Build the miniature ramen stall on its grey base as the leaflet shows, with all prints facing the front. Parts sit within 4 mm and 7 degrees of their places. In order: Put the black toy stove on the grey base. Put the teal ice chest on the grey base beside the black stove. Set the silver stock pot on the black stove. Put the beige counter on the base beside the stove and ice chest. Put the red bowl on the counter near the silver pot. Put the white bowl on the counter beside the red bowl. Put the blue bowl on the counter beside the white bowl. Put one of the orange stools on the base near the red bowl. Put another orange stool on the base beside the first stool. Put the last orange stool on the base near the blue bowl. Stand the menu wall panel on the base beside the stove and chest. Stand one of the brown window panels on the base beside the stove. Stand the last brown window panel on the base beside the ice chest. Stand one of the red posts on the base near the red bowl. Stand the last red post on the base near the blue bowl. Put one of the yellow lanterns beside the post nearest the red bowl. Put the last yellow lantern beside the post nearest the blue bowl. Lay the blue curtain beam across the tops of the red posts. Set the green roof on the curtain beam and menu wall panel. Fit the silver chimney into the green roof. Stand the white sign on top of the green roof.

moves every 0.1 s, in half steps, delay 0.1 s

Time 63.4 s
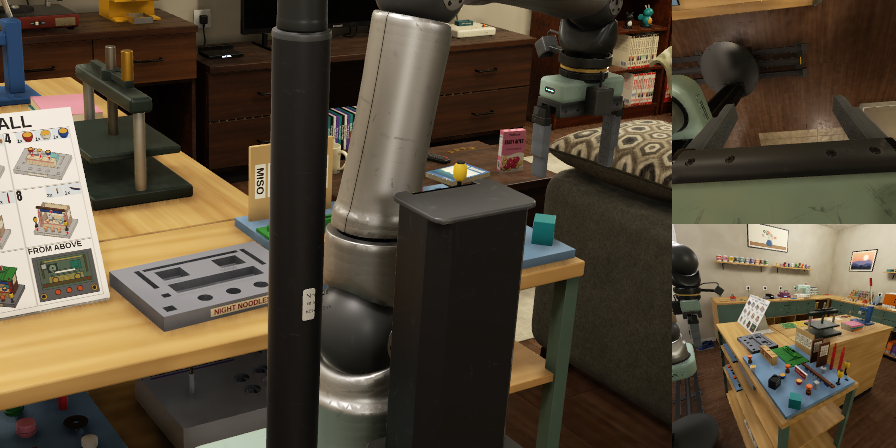C521 R585614609500600500586500551110e524543543

hold
R500496500
R500484500e500482500
R500466500e500464500
R500454500e500456500
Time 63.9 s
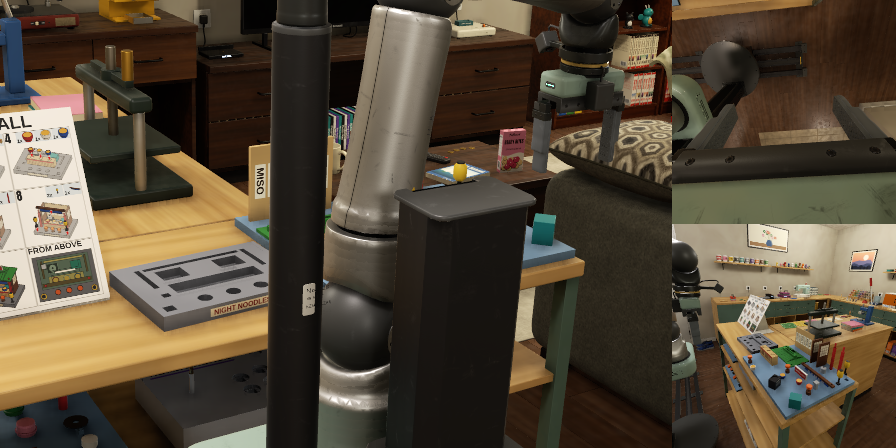C521 R585611609500600500586500551110e524542543

R500448500e500458500
R500450500e500458500
R500456500e500458500
R500460500e500458500
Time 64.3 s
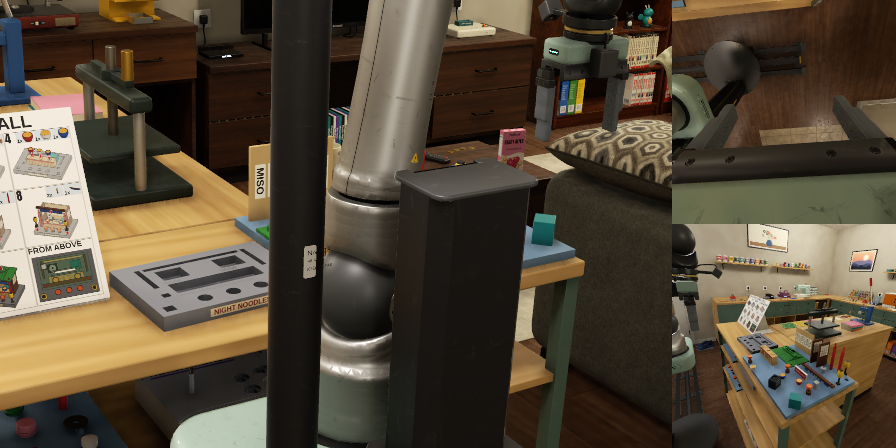C521 R585599609500600500586500551110e524530543

R500460500e500458500
R500464500e500458500
R500476500e502464502
hold
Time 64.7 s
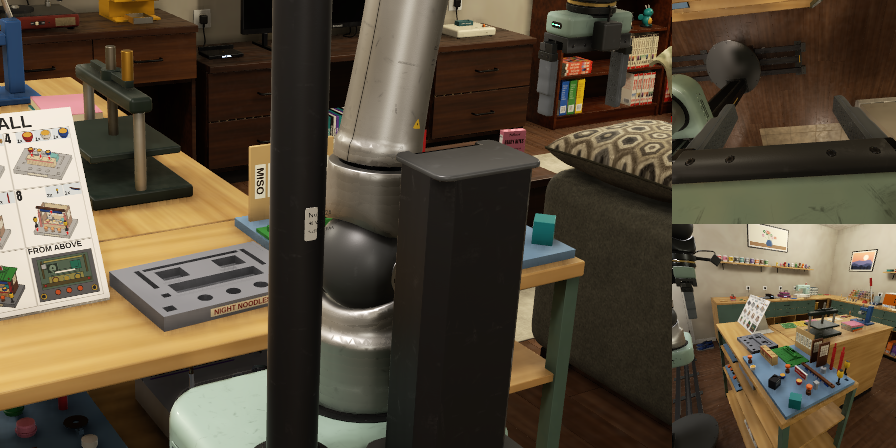C521 R585592609500600500586500551110e524523543

hold
hold
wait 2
B500499500
B500493500
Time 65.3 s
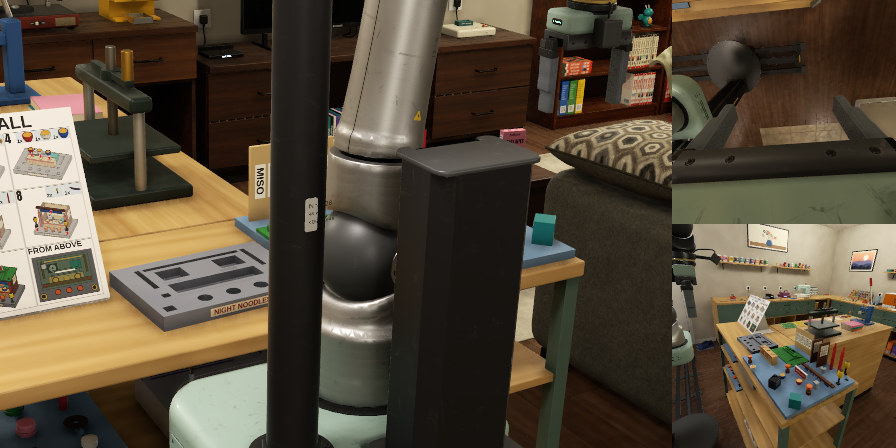C521 R585591609500600500586500551110e524521544

B500482500
B500470500
B500460500
B500452501
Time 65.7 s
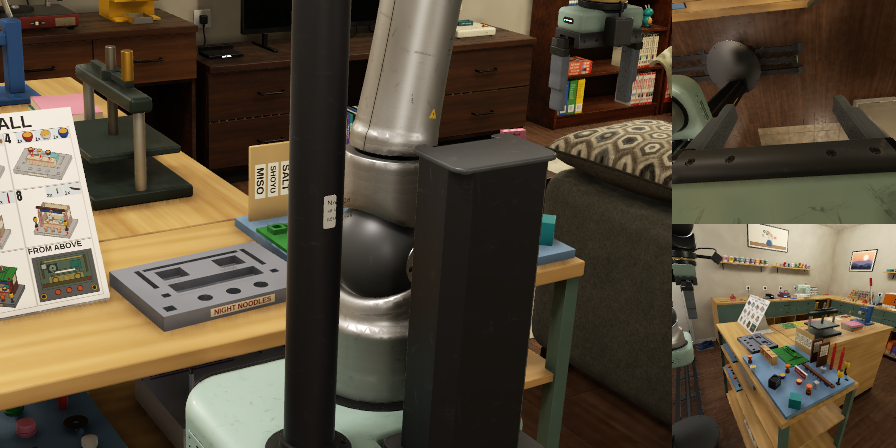C521 R593591614500600500586500551110e534521550

B500445501
B500440500
B500436500
B500435501
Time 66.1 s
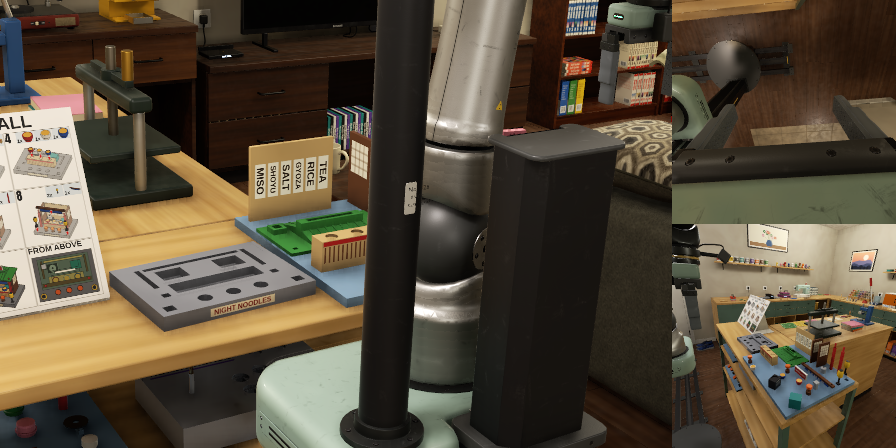C521 R614591627500600500586500551110e556521563

B500436501
B500438500
B500443500
B500449500
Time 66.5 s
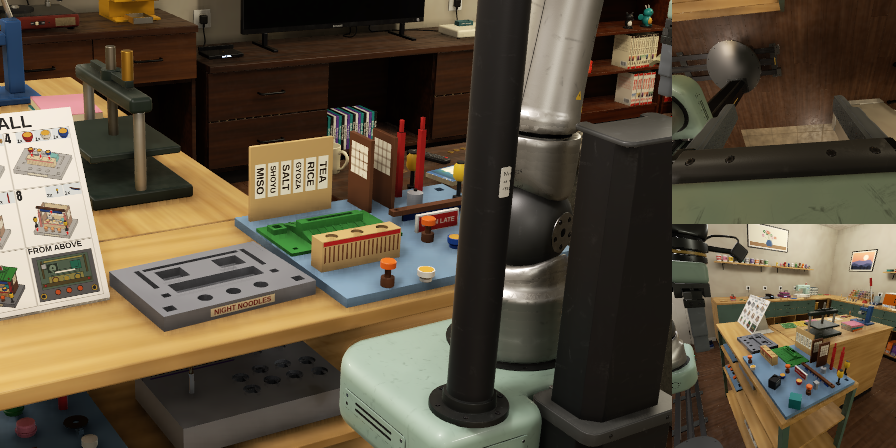C521 R636591640500600500586500551110e575521574

B500456500
B500465501
B500476501
B500487500
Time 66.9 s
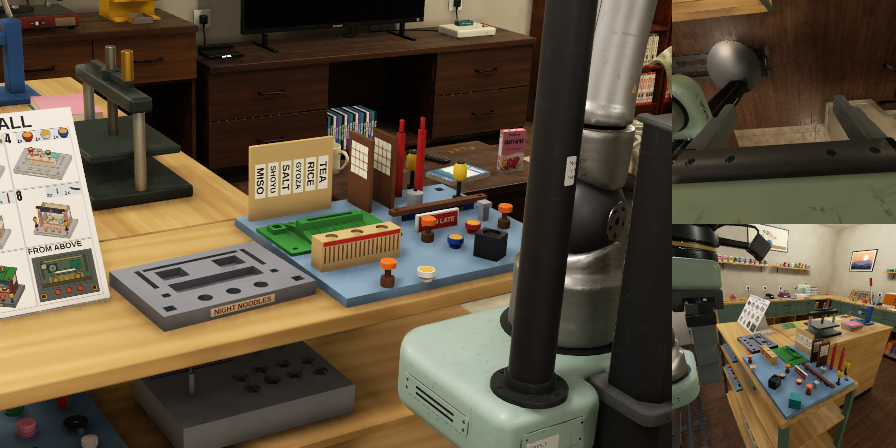C521 R654591651500600500586500552110e594521585

hold
hold
hold
hold
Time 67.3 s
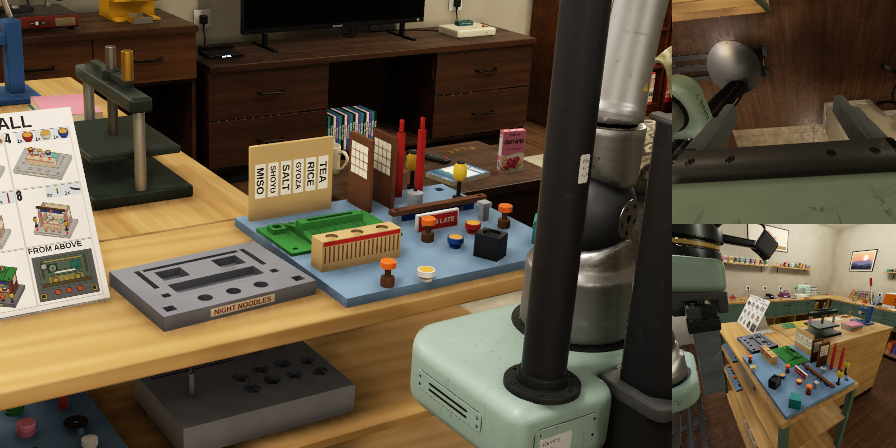C521 R655591652500600500586500552110e594521586

hold
R479512506500498500500
R454528514500496500500
R427546521500492500500
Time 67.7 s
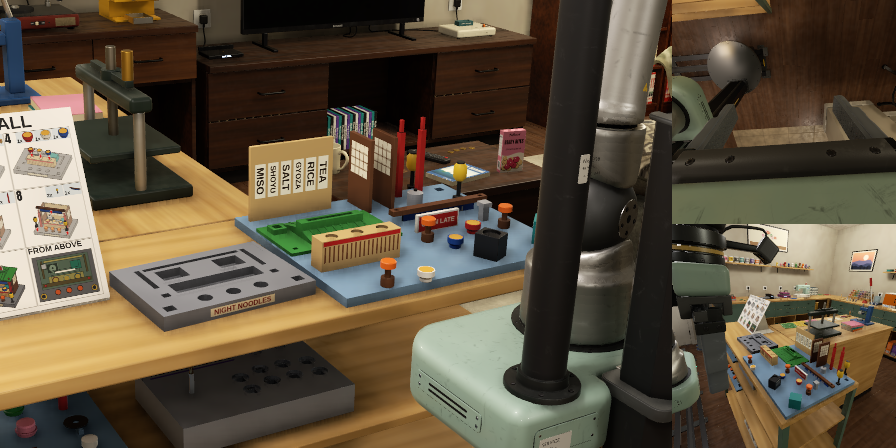C521 R652593653500600500585500552110e594521585

R409560526500488500500
R401568527500486500500
R399570528500484500460
R399570528500484500460
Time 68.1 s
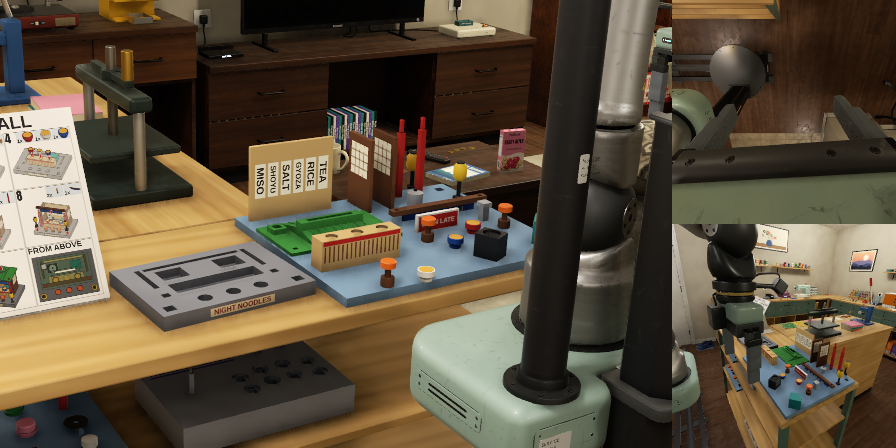C521 R632607658500600500580500560109e590520584

R399572528500482500460
R401572527500482500482
R402570529500482502500
R400572530500482502500
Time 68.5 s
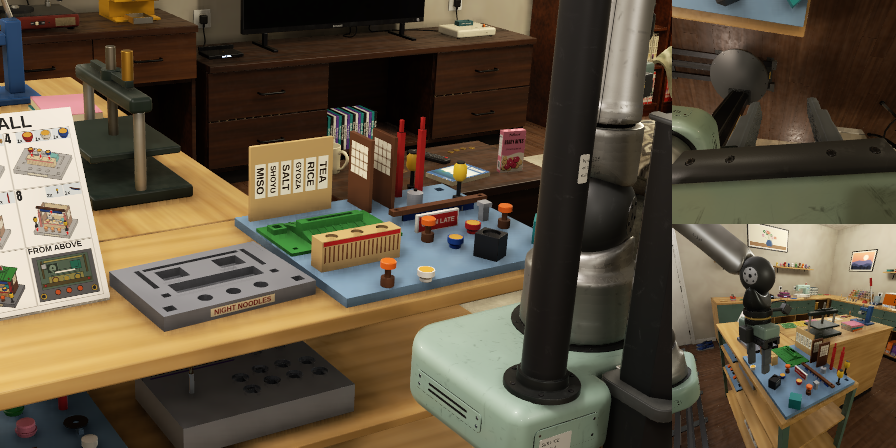C521 R607625665500600499570500571052e589521590

R399572528502482500500
R399572528502482500500
R401570527500484500500
R407568526500486502500
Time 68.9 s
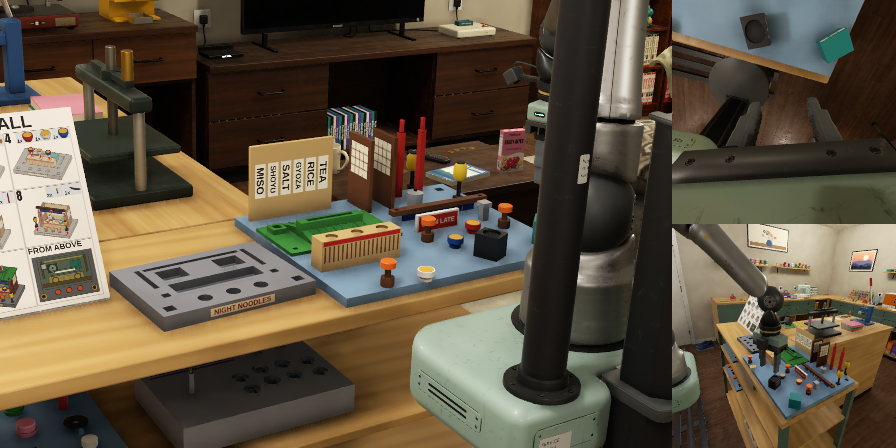C521 R588639671501600500561500579052e589523599

R415564523500490502500
R438550517500494500500
R458534513
R479518506
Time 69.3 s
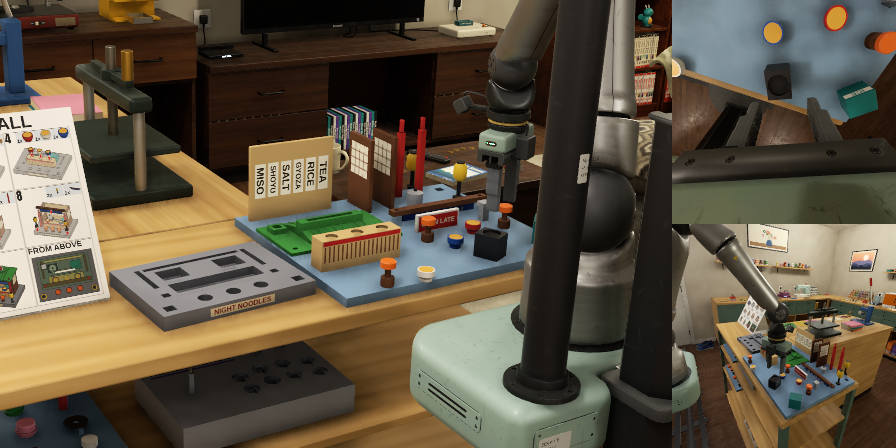C521 R571652676501600499555500583052e586529615

hold
hold
hold
R500516500
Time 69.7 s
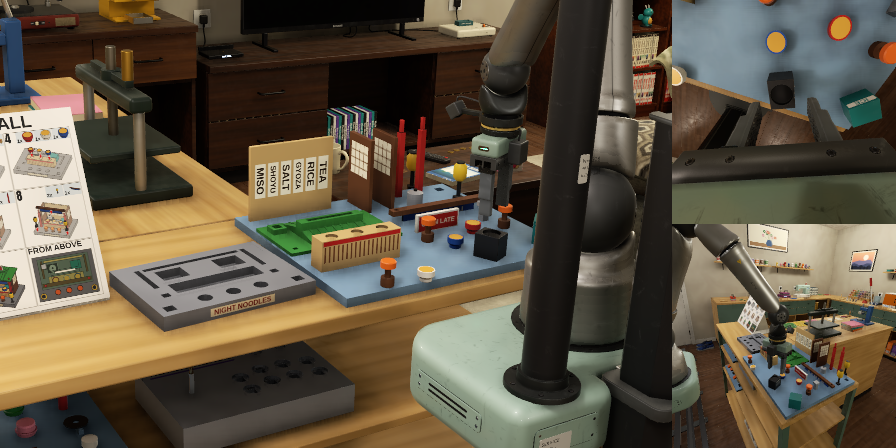C521 R570653676501600499556500583052e586529615

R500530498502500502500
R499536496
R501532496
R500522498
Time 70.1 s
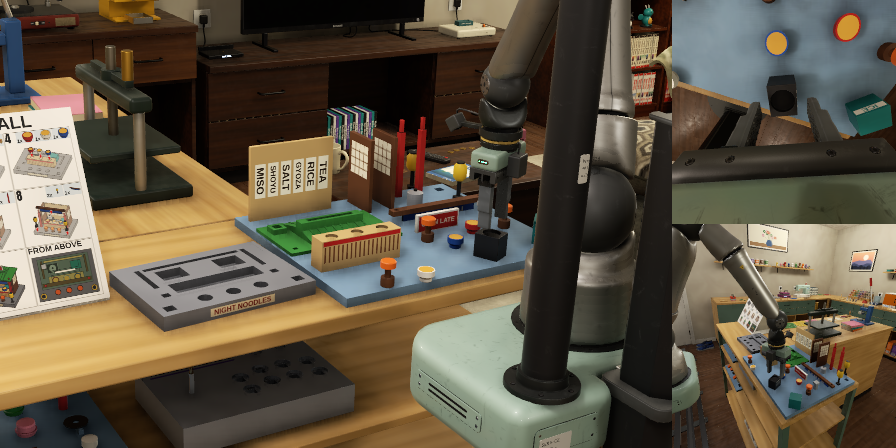C521 R570660675500600500556500583052e586531620

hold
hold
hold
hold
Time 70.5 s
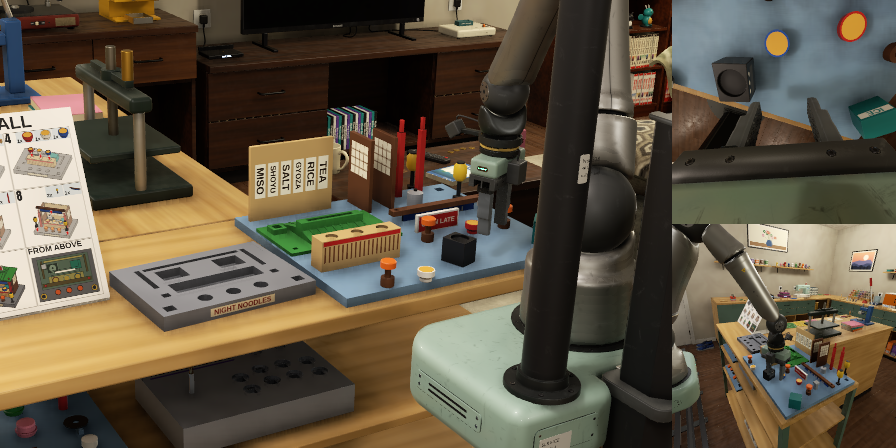C521 R570661675500600500556500583052e585532620

R491482495500502500500
R480470489500504500500
R458484479500510500500
R442506470498516500500e479498496
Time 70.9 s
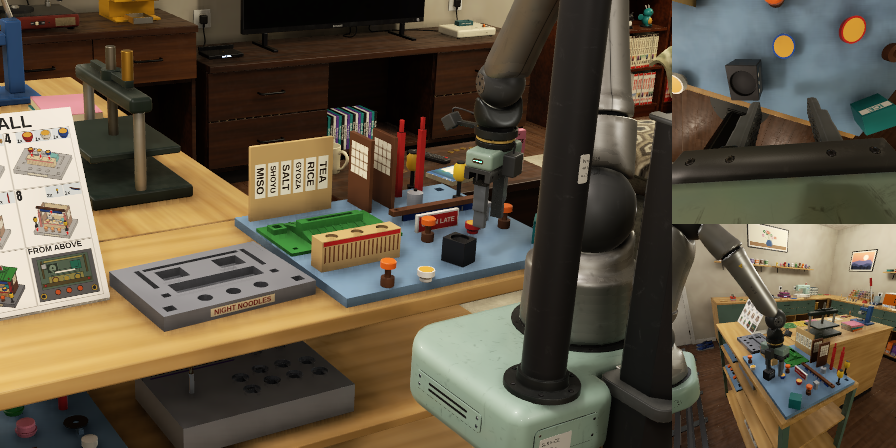C521 R565657673500600501559500581052e583530617

R445518473500514500500
R462520480500508500500
R480512489
hold
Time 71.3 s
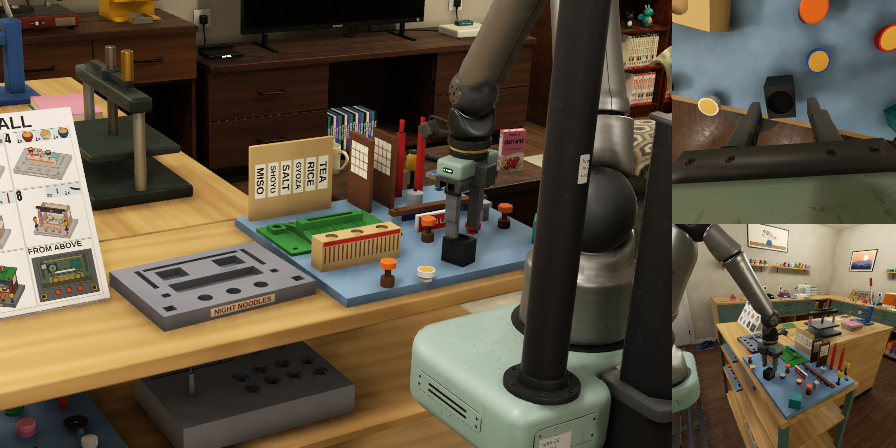C521 R556661668500600500564500576052e579530618

R500500500
hold
hold
hold
R500526500
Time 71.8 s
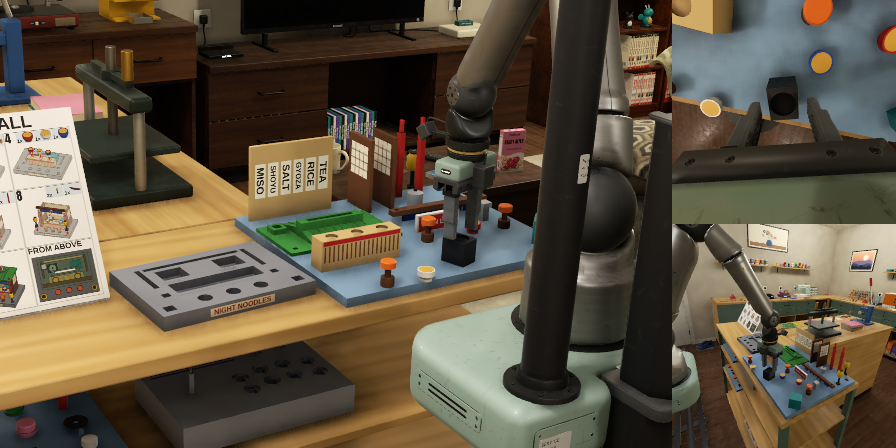C521 R556661668500600500564500577052e579530618

R498548500
R498540500
R500518500500502500500
hold
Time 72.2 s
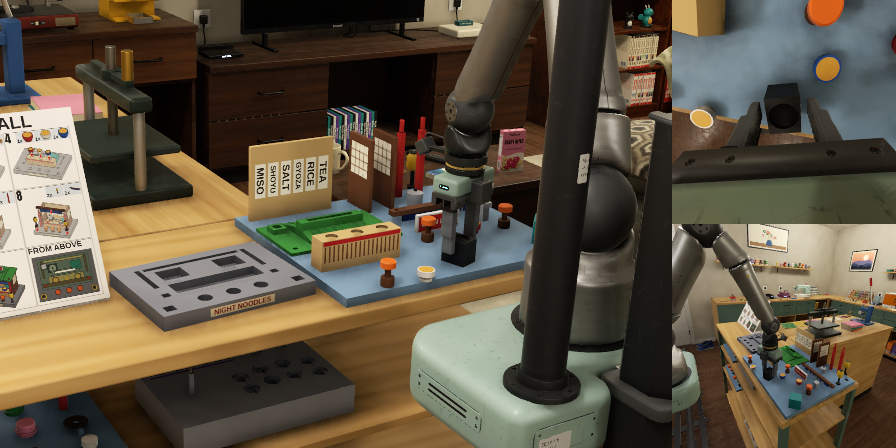C521 R556668668500600500565500576052e578534624

hold
R500500500500500500460
R500500500500500500460
R500500500500500500460
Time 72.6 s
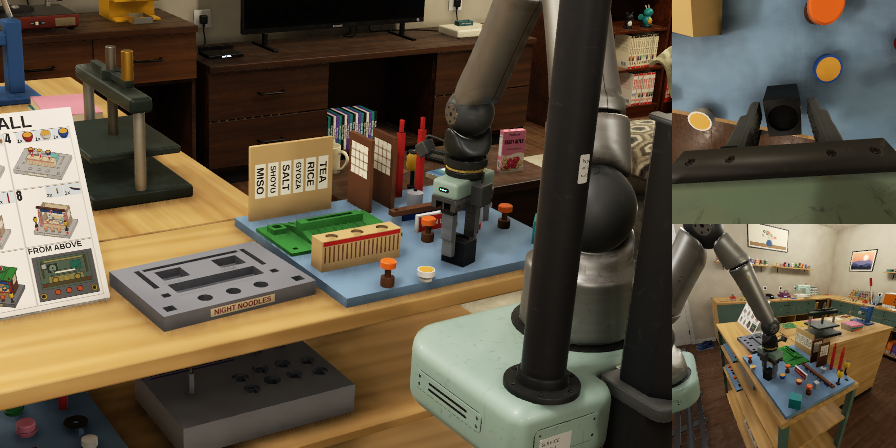C521 R556668668500600500565500576035e578534624

R500500500500500500490
R500500500500500500490
R500500500500500500490
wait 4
R496474499
R487448496
R459432489500510500500
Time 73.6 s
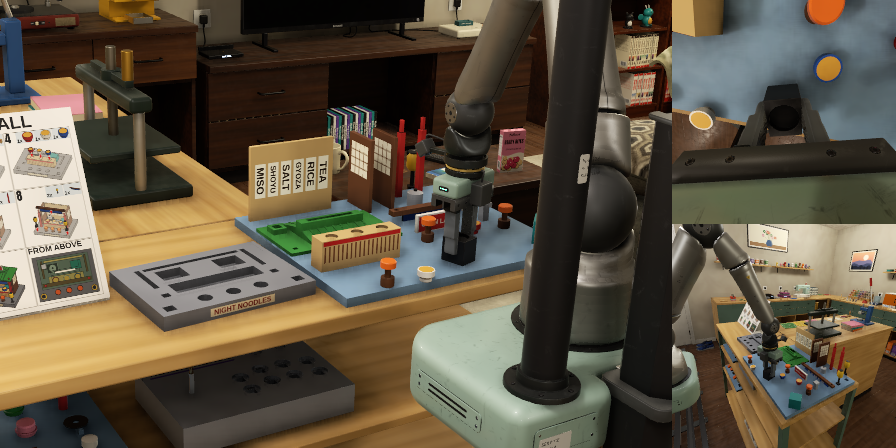C521 R555665668500600500565500576035e578531619

R428432482500522500500
R401446477502534502500
R386464473502546502500
R379480472502556502500
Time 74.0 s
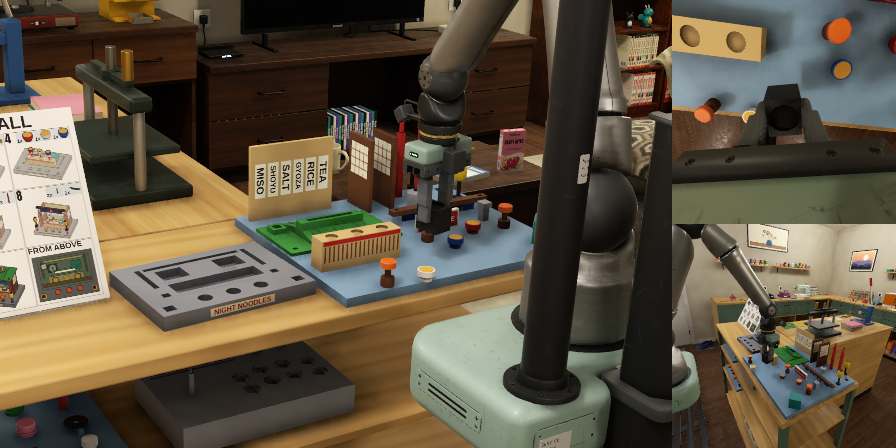C521 R538652664499600502579499561035e571528610

R379490470503560504500
R379496470503564504500
R381500472504566501500
R386500473504566501500
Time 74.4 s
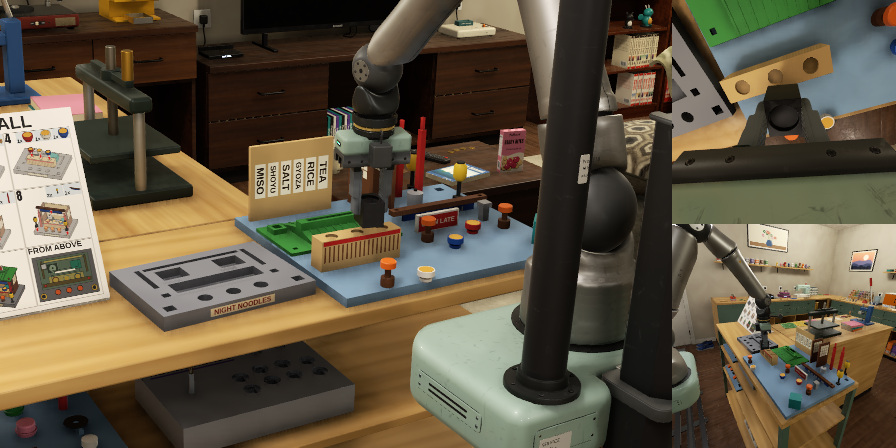C521 R511650658500600504598500519035e557530609

R388500473504566501500
R390500473504566501500
R386500473504564499500
R383502472504564499500e421540491
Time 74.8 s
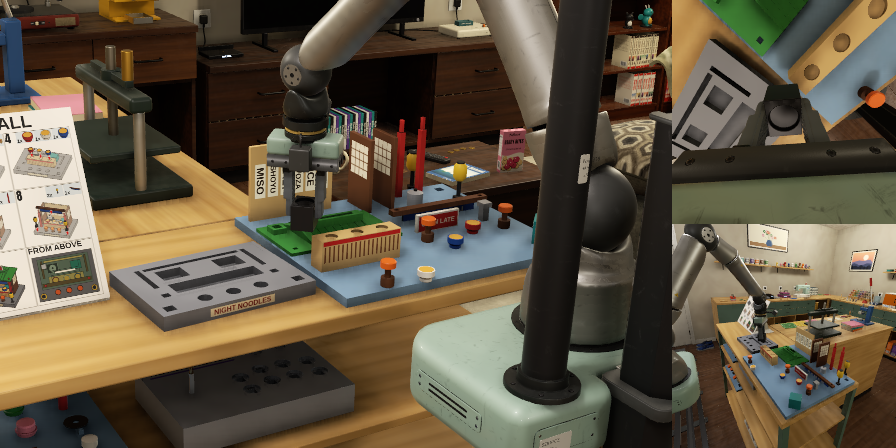C521 R486650652502600507595500469035e541536606

R381506472504564499500e419548492
R379510470504558499500
R381516470504552499500
R392528472502542500500
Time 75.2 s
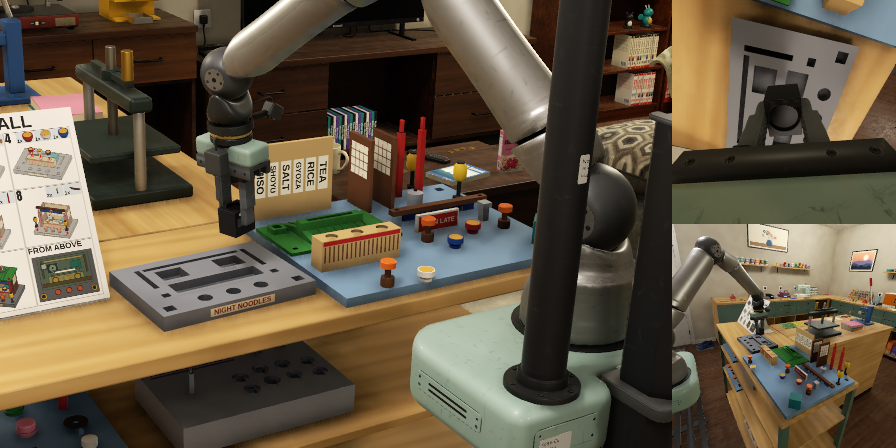C521 R460651645507600507572500430035e522549604

R406540476502530500500
R441544486502516500500
R472542493
R492524499
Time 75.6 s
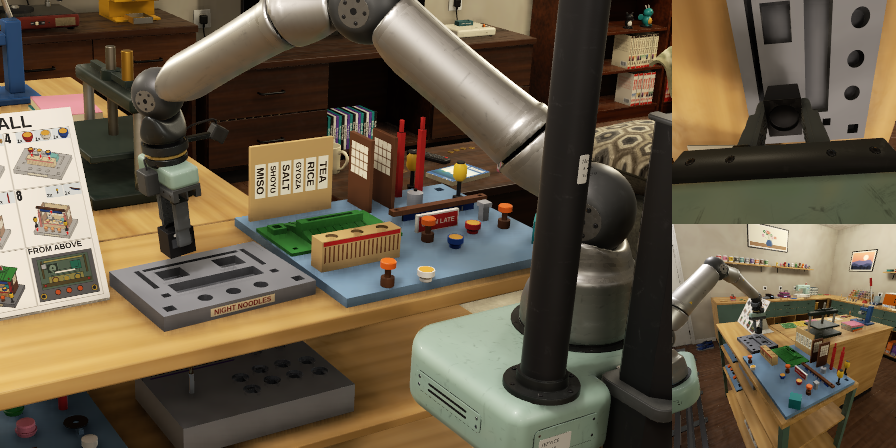C521 R443660641510599507557500418035e510561603

R498508500
hold
hold
R500512498
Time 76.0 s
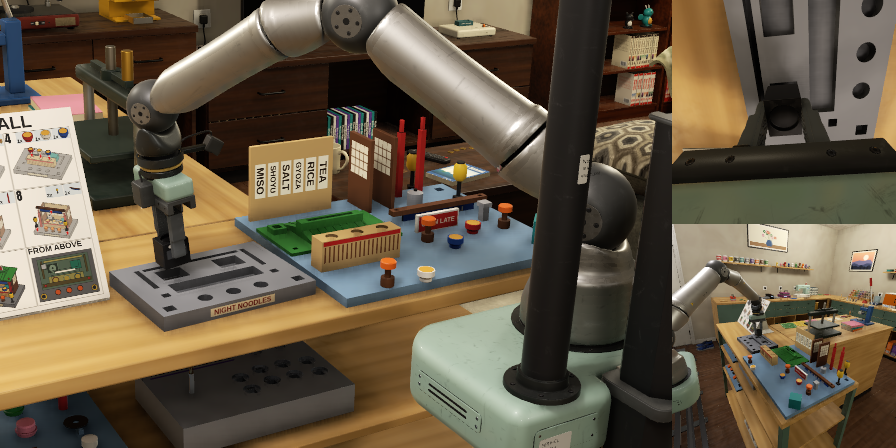C521 R442662641509599507557500418035e510562603

R500524498500502500500
R500522498
R498514498
R498506498
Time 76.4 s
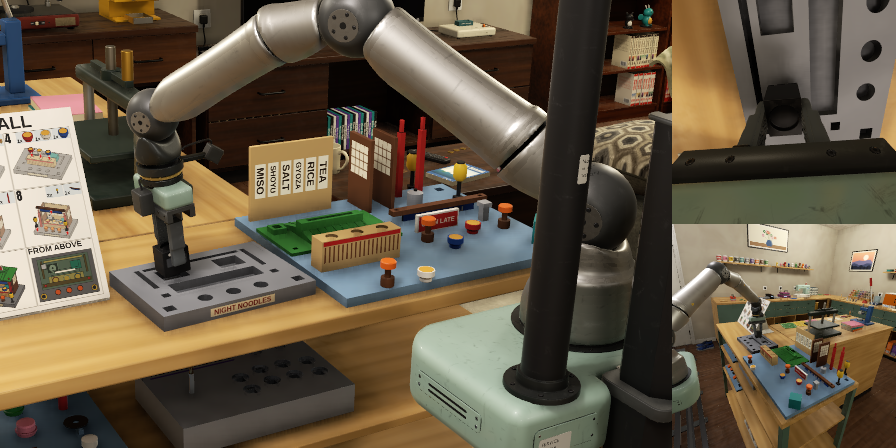C521 R442666640509599507556500417035e508564603

R496504499498500502500
R498504498495500507500
R500506500492500512500
R500508500490500514500
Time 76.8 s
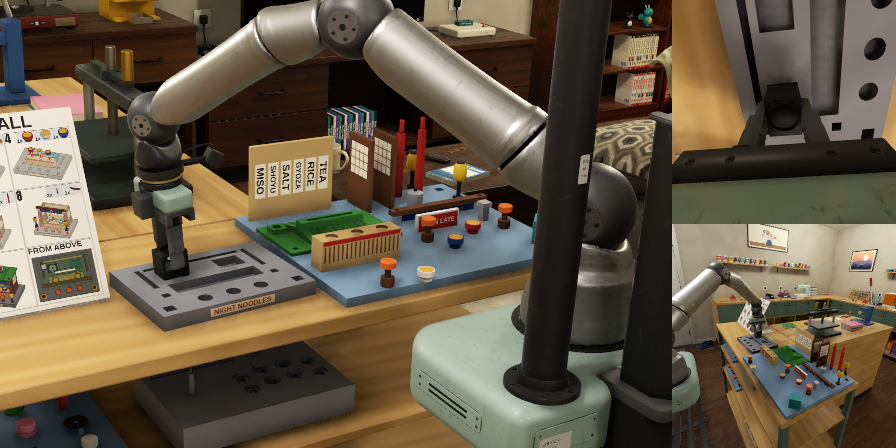C521 R442667640506600504556500417035e510563605

R500514500492500512500
R500516500495500507500
R500516500
R500510500
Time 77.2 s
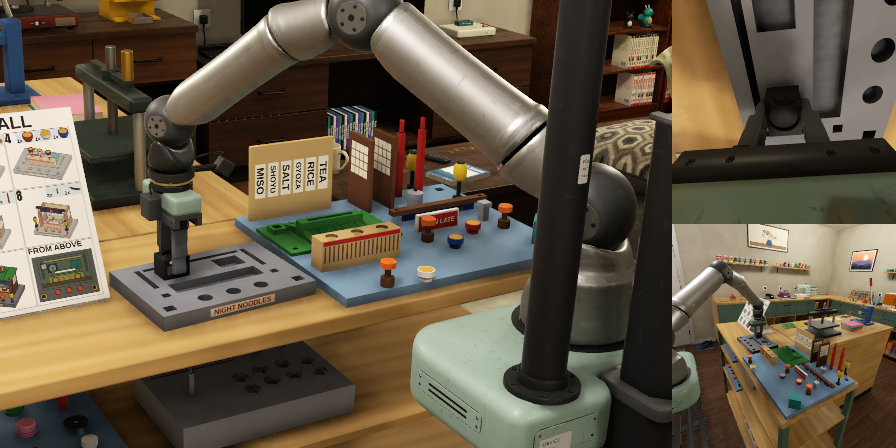C521 R442669641499600499556500417035e511562608

hold
R500504500
hold
R500504500500500500513
hold
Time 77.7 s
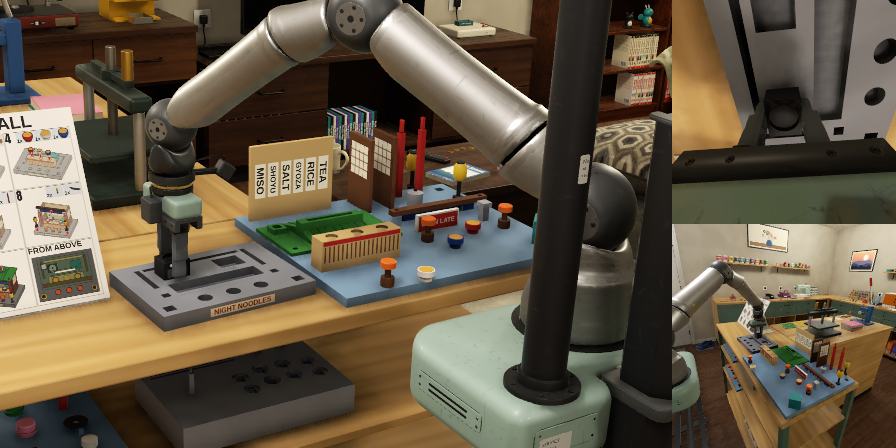C521 R442670641499600500556500417035e511563608

hold
hold
hold
hold
R500480500
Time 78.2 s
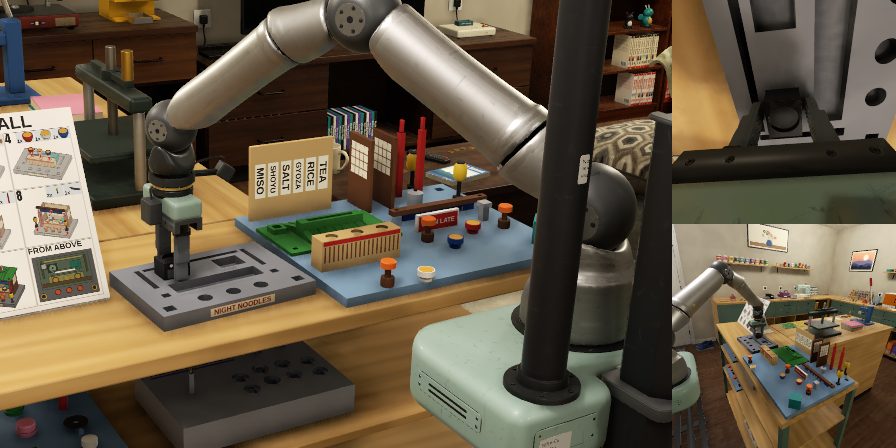C521 R442670640499600499556500417048e511563608

R502460502
R511450504
R524454508
R554462519500496500500
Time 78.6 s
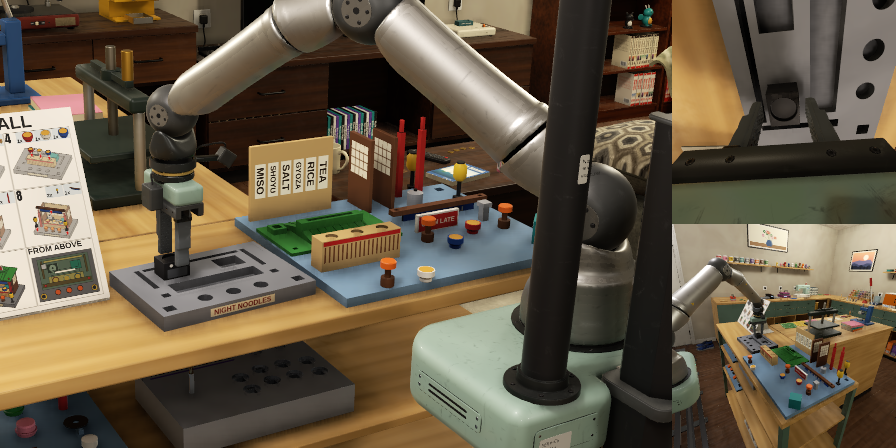C521 R444662641499600500556500417048e515557607

R584472530500492500500
R604482539500490500500
R613490541500488498500e569452522
R615494541500484498500
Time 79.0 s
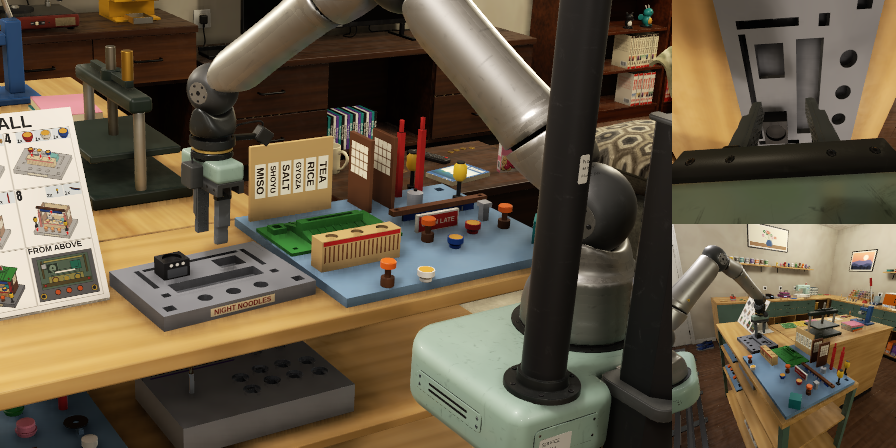C521 R463657648499600500561501421048e529545610

R615496541500484500504
R612498539500484500500
R612498539500482498500
R612498539500482498500
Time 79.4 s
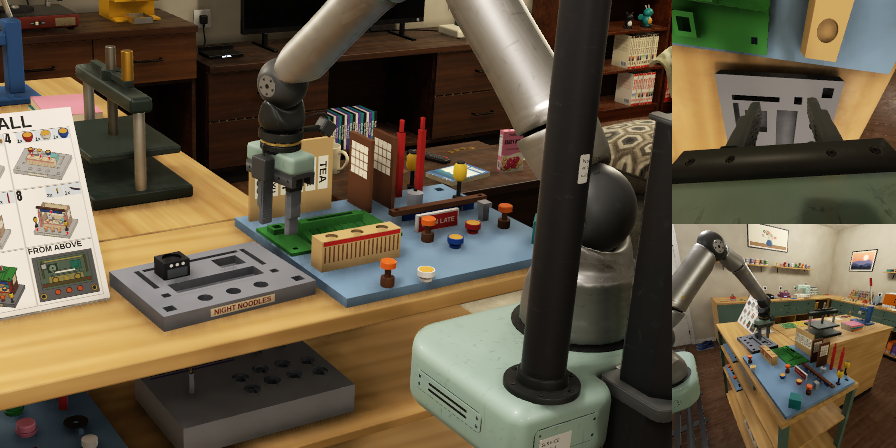C521 R488656657499600500571501430052e543538613

R610498540500482498500
R613498541500482498500
R615498541500480500500
R615498541500480500500
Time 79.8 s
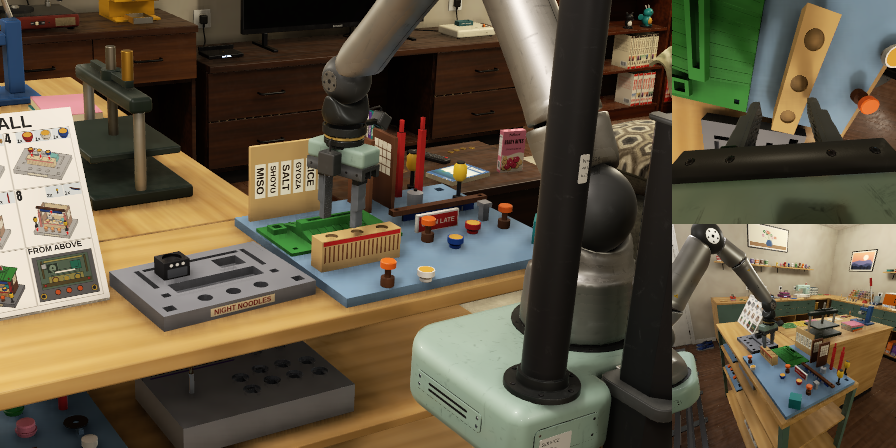C521 R513656666499600499580500441052e556534615

R615500541500482498500
R613500541500482498500
R615498541500480500500
R615498541500482500500
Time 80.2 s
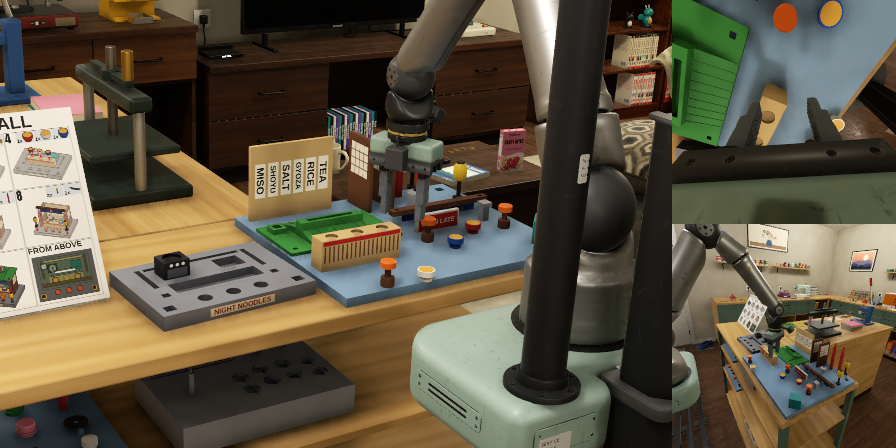C521 R538655675499600499588500453052e567532618

R615498541500482498500
R613500541502482498500e554504517
R615502541502484500500
R617502541500486500500
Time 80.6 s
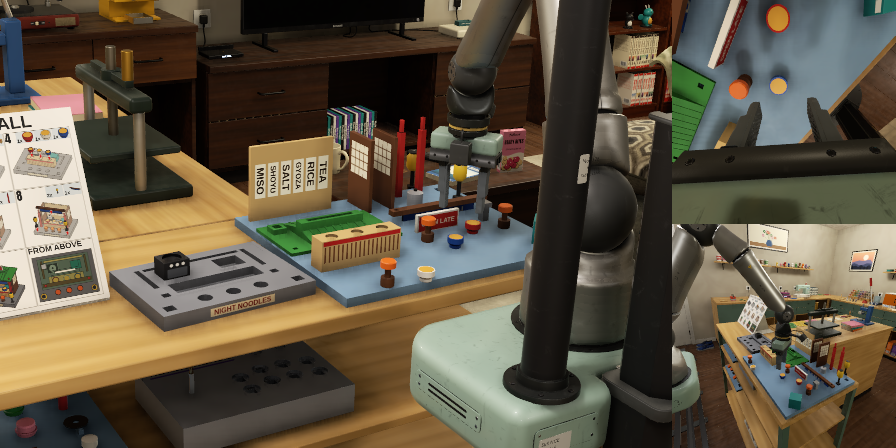C521 R564655684500600500594500466052e579533622

R613504541500486500500
R606510538500488500500
R595518532500492498500
R567522523
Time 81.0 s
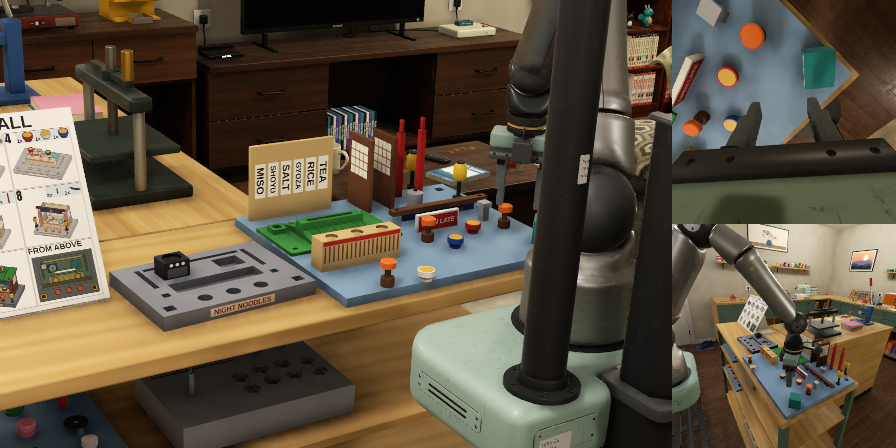C521 R588657692499600500597501475052e589537628

R539524515
R517516507502500500500
hold
hold
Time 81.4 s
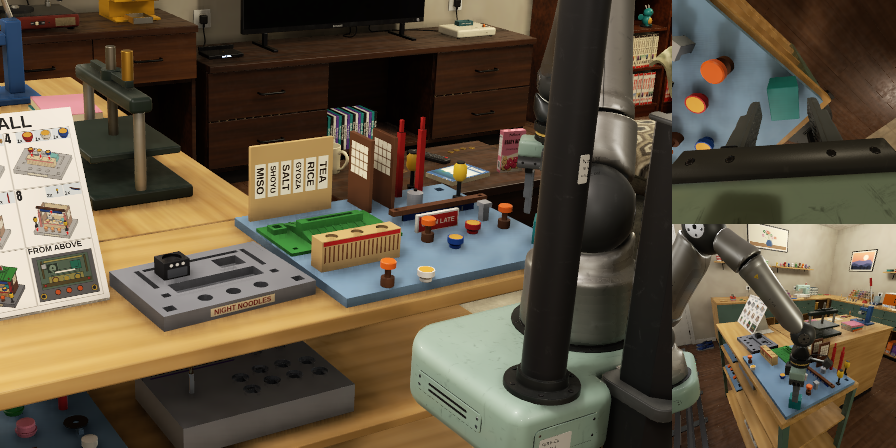C521 R596661695500600500597500476052e592539630

hold
hold
R500500500
R500514500
R500538500
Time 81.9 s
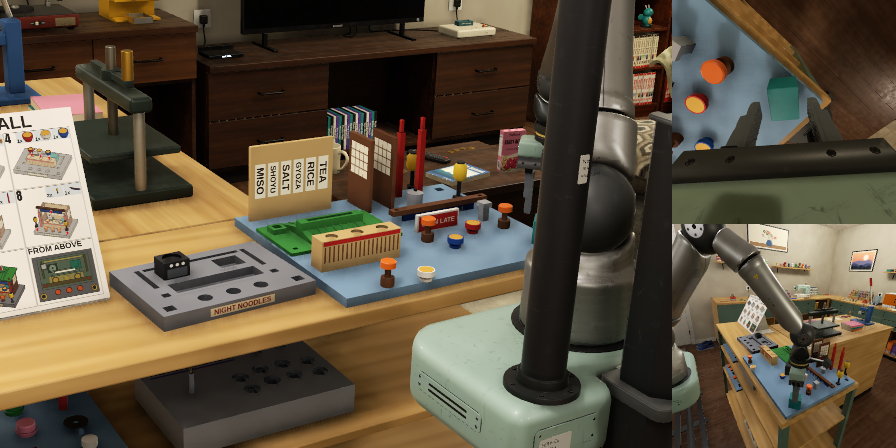C521 R596661695500600500597500476052e592539631

R500544500
R500528500
R500510498
hold
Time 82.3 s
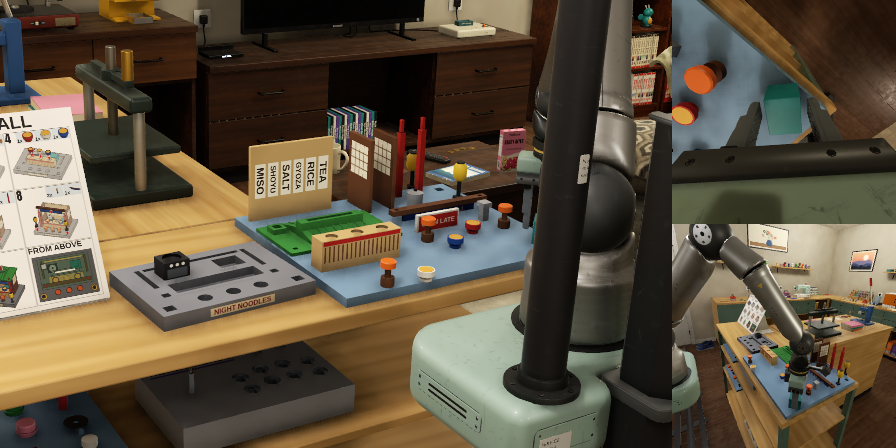C521 R596668695500600500597500476052e592542635

R500500500
R500500500500500500460
R500500500500500500460
R500500500500500500463
